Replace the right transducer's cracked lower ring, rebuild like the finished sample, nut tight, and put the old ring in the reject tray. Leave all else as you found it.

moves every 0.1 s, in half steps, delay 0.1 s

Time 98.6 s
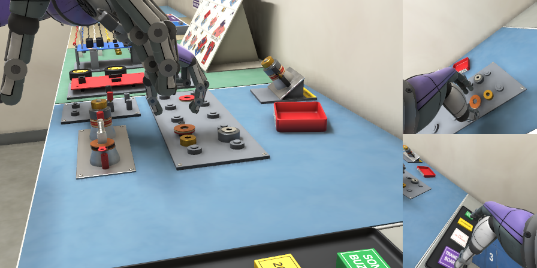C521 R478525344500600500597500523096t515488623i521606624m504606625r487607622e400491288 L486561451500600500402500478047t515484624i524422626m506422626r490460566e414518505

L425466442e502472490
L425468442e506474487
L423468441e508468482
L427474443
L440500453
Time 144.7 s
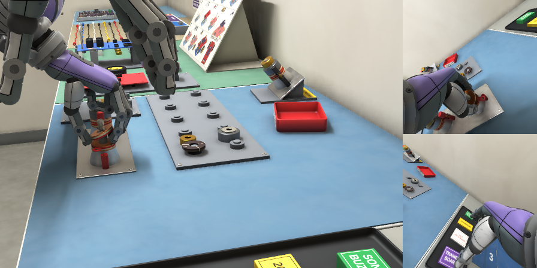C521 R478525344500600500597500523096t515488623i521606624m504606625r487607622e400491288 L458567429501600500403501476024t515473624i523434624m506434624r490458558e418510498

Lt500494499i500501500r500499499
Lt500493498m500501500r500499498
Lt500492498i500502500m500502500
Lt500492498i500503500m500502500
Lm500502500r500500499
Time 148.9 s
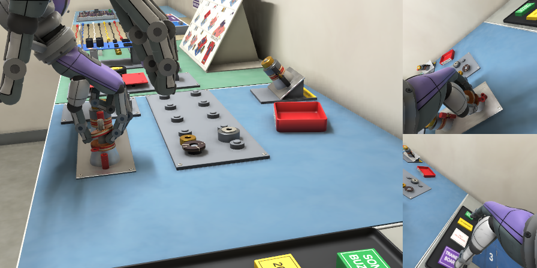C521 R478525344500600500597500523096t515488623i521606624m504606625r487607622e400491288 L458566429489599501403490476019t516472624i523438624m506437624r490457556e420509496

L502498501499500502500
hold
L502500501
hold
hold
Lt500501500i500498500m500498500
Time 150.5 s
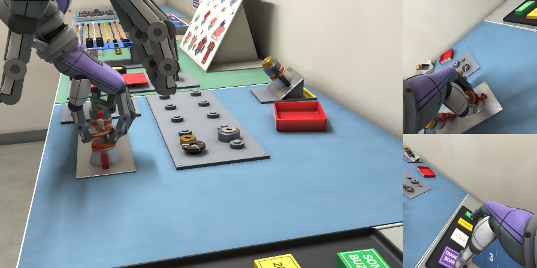C521 R478525344500600500597500523096t515488623i521606624m504606625r487607622e400491288 L459566429488599501404489476026t516473625i523434624m507431624r490457556e420509496

Li500498499m500498499
Li500498500m500497500
L502498501i500497500m500496500
L502494501i500496500
Lm500496500
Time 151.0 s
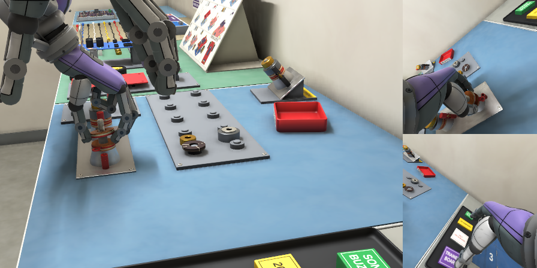C521 R478525344500600500597500523096t515488623i521606624m504606625r487607622e400491288 L459566429488599501404489476030t516474625i523430623m507427624r490457556e420509496

Li500496500m500496500
L500498500i501496500
Li501496500
Li501496500
hold
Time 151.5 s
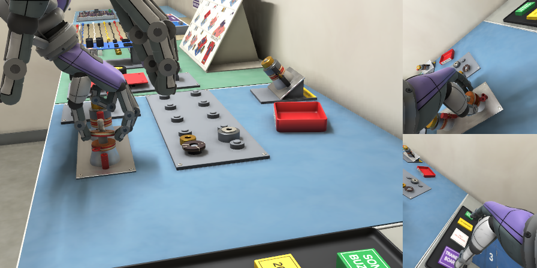C521 R478525344500600500597500523096t515488623i521606624m504606625r487607622e400491288 L459565429488599501404489476035t516474625i524424623m507422624r490457556e419509496

hold
L499500502499500493500
L499498502496500485500
L497498501496500485500
L497498501495500487500
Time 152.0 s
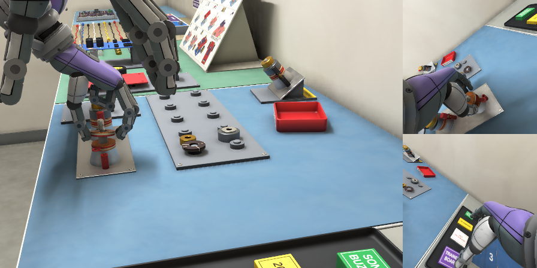C521 R478525344500600500597500523096t515488623i521606624m504606625r487607622e400491288 L459565429495600499403495476037t516474625i525422623m507422624r490457556e419509497

L500498500497500492500
L500500500
hold
hold
hold
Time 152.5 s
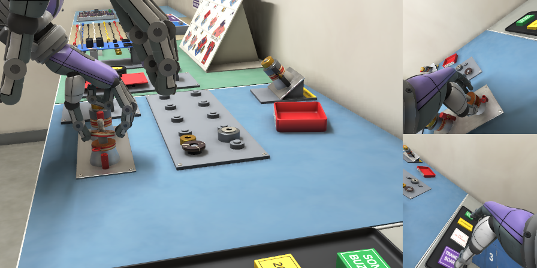C521 R478525344500600500597500523096t515488623i521606624m504606625r487607622e400491288 L459565429500600498403499476037t516474625i525422623m507422624r490457556e417510498

hold
hold
L501500503500492500500
L500500504499484502500e504488491
L498500504498476504500
L498500506498472504500
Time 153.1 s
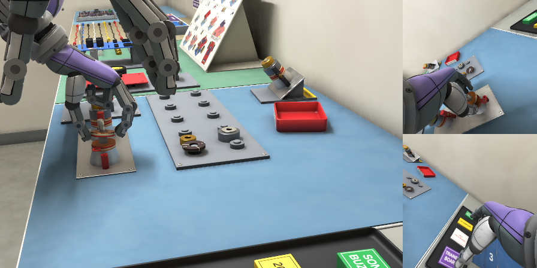C521 R478525344500600500597500523096t515488623i521606624m504606625r487607622e400491288 L458565430499600497405498468037t516474625i525422623m507422624r490457556e418509497

L499502506497470503500
L498502506497470503500
L498500504498474504500
L498500504499480502500
L499502502499490502500
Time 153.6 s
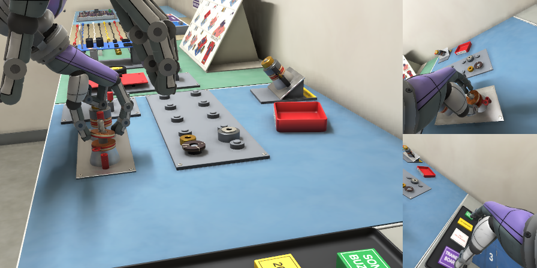C521 R478525344500600500597500523096t515488623i521606624m504606625r487607622e400491288 L458565431497600494417494445036t516474625i525422623m507422624r490457556e421508494

hold
L502500501
hold
hold
hold
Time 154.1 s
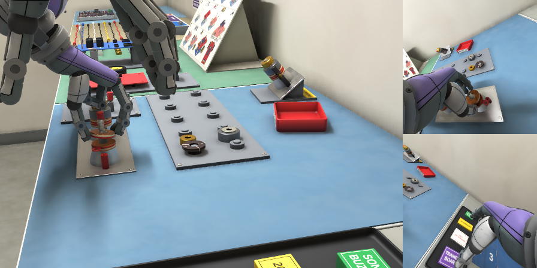C521 R478525344500600500597500523096t515488623i521606624m504606625r487607622e400491288 L458565431497600494418494443036t515474625i525422623m507422624r490457556e421508493

Lm498502501
hold
hold
Lm499502500
Lm499502500
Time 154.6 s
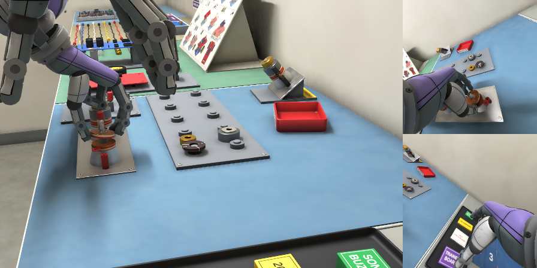C521 R478525344500600500597500523096t515488623i521606624m504606625r487607622e400491288 L458565431497600494418494443035t515474625i525422623m505424625r490457556e421508493

hold
Lm499502500
Lm499502500
hold
Lm500502500
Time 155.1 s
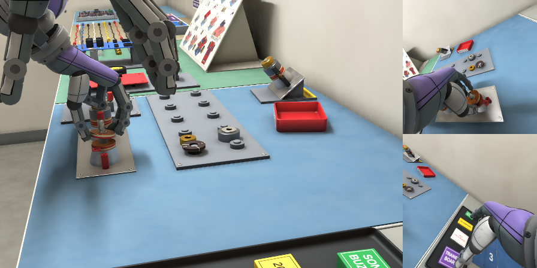C521 R478525344500600500597500523096t515488623i521606624m504606625r487607622e400491288 L458565431497600494418494443034t515474625i525422623m504427625r490457556e421508493

hold
Lm500502500
Lm500502500
L500500500503500497500
L500502500507500494500m500502500
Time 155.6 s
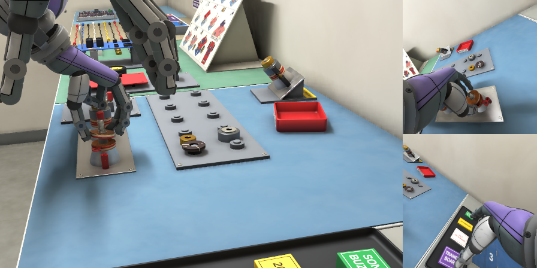C521 R478525344500600500597500523096t515488623i521606624m504606625r487607622e400491288 L458565431497600494418494443033t515474625i525422623m504430625r490457556e421508493

L499504497508500492500m500502500
L499506497508500492500
L498504499507500494500
L498504499507500494500
hold
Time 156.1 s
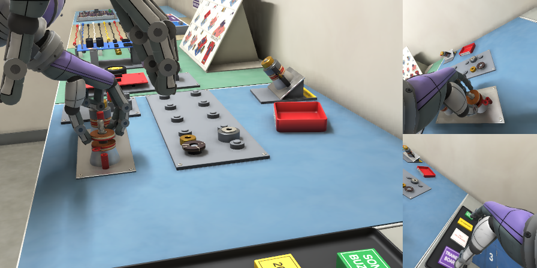C521 R478525344500600500597500523096t515488623i521606624m504606625r487607622e400491288 L458566431503600501418503443032t515474625i525422623m504432625r490457556e423507490

hold
Lm500502500
hold
hold
Lm501502500
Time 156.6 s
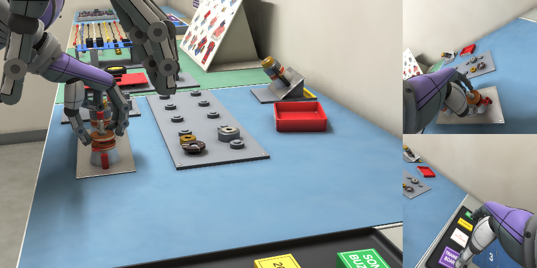C521 R478525344500600500597500523096t515488623i521606624m504606625r487607622e400491288 L458566431504600502418505443031t515474625i525422623m504433625r490457556e424507489

hold
hold
L500502500
L500506500t500499500m500501500
L500506500t500501500m500499500
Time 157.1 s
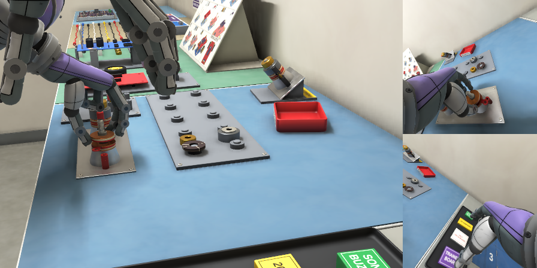C521 R478525344500600500597500523096t515488623i521606624m504606625r487607622e400491288 L458566431504600502418505443031t515474625i525422623m505433626r490457556e424507489

L501504498t500501500i500498500m500498500
Lt500502500i500497500m500498500
Lt500503500i500497500m499497500
Lt500507500i500494501m500493500r500501502
L500496500t500508500m501492500r500501505
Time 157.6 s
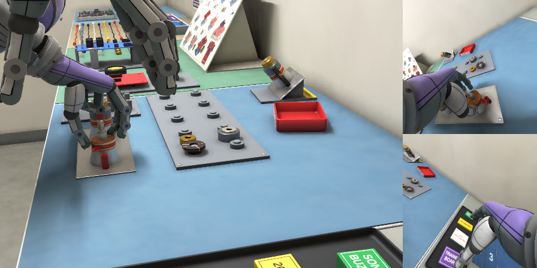C521 R478525344500600500597500523096t515488623i521606624m504606625r487607622e400491288 L458567431504600502418505443038t515477625i525419623m504429626r490457556e424508489

L500476500i499498502r500501505
L501452503499500502500i499502501m501497499r500501506e486470503
L501440503498500506500i499504501m501499500r500501505e481462505
L500440500497500507500i500504500m501500500r500501504
L500464500498500506500i500504500
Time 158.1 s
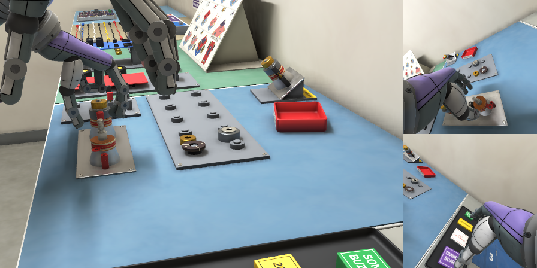C521 R478525344500600500597500523096t515488623i521606624m504606625r487607622e400490288 L458557431502600501418502443049t515484625i524418625m506422625r490459564e421503490

Li500504500
hold
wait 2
Lt500503500i499496501m500505498
Lt500512501i497486502m499520487
Lt500521500i494478500m499528472
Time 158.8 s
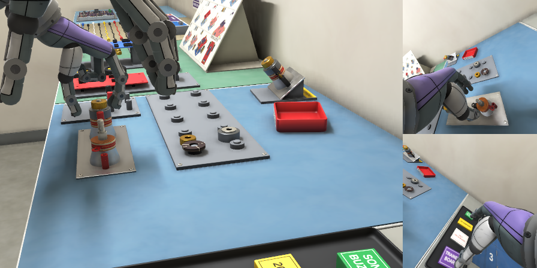C521 R478525344500600500597500523096t515488623i521606624m504606625r487607622e400491288 L458554431500600500418500443047t515485625i523421626m506423625r490460566e420501490

Lt500523498i494479497m500526459
Lt500516497i495487496m501513465
Li497495498m501504480
Lm500501492
hold
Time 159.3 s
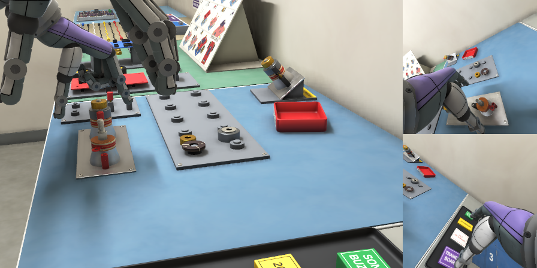C521 R478525344500600500597500523096t515488623i521606624m504606625r487607622e400491288 L458554431500600500418500443069t515511623i516398625m506456577r490460566e420501490

L500498500t500493502i500503501m500500499
L499484508t500487501i500509501
L497470523500502500500t500485500i500512501
L493478558500514500500t500488495i500512497
L488498589500530500500t500490490i500512490
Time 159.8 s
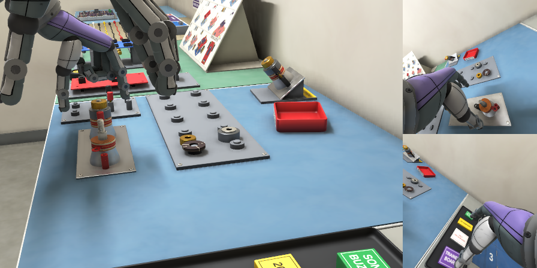C521 R478525344500600500597500523096t515488623i521606624m504606625r487607622e400491288 L457551433500600500418500443054t515500624i515405626m506456574r490460566e418500492

L486510609500538500500t501489484i501513483
L485514611500536500500t501490487i501510486e381550601
L485514611500534500500t501488492i501509493
L485512611500534500500t501490497i501510498
L484514613502536501500t501496499i501505499
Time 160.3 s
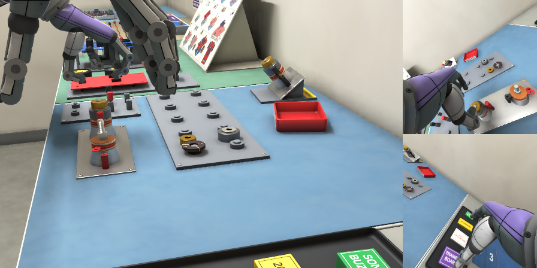C521 R478525344500600500597500523096t515488623i521606624m504606625r487607622e400491288 L454552460500600500404500471026t516482607i516425608m506456574r490460566e391512518

L485514611502534501500t500499500i501505500
L485514611500534500500
L485514611500534500500
L487514607501536498500t501497500
L487514601503534499500t500500499i500502499
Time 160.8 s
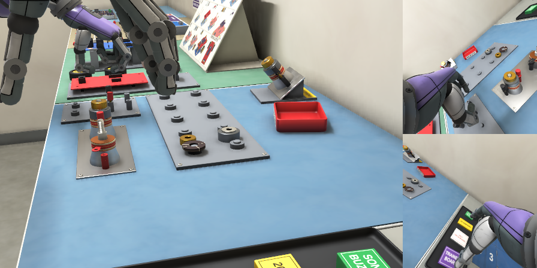C521 R478525344500600500597500523096t515488623i521606624m504606625r487607622e400491288 L450556490500600499400500502017t517477607i518433608m506456574r490460566e361525526

L490522580502526501500t500497499i500504499m500500498r500500499
L492532553502516501500t500498500i499500500m501500500r500500501
L496536529502508501500t500498500i500501500m501500500r499500500
L497532512i500498500m500500501r500500501
L499520502
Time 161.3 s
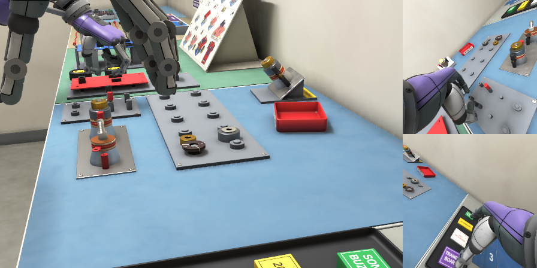C521 R478525344500600500597500523096t515488623i521606624m504606625r487607622e400491288 L447563508500600500402500522013t517473606i517434607m507456574r490460566e352528525

hold
hold
hold
hold
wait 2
L499514502
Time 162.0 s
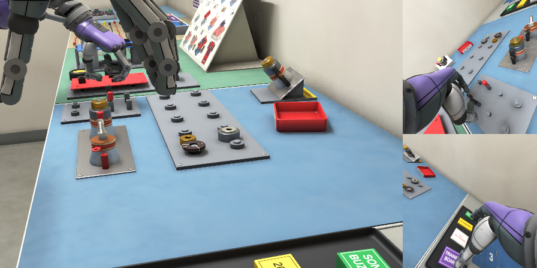C521 R478525344500600500597500523096t515488623i521606624m504606625r487607622e400491288 L447565509500600500402500522013t517473606i518433607m506456574r490460566e352529525

L498526504
L498532504
L499528502
L500516500
hold
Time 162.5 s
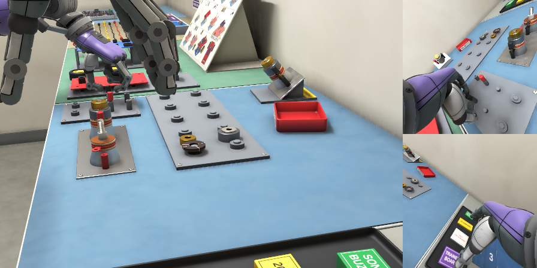C521 R478525344500600500597500523096t515488623i521606624m504606625r487607622e400491288 L447572509500600500403500522013t517473606i518433607m506456574r490460566e351529525

hold
Lt500498501i500502501
Lt500496501i500504501
Li500505500
Lt501496500i501506500
Li501505500
Li500505500
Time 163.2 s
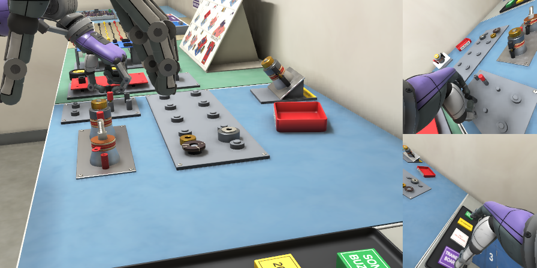C521 R478525344500600500597500523096t515488623i521606624m504606625r487607622e400491288 L447572509500600500402500522007t517469607i518438608m506456574r490460566e351529525

Lt500498500i501505500
Lt499497500i500503500
Lt500496499i500500499
Lt500498498i500504497r500500499
Lt501495496i502508495m500500497r500500497
